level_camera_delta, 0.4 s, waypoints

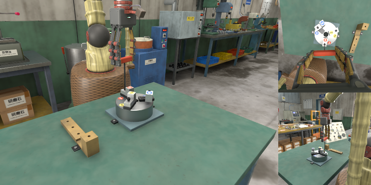R -55 166 688, 0 100 0, -62 0 -79, 79. Camera 388, 1 41 91, 100 -2 0

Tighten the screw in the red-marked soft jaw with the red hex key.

R501500499500404501490
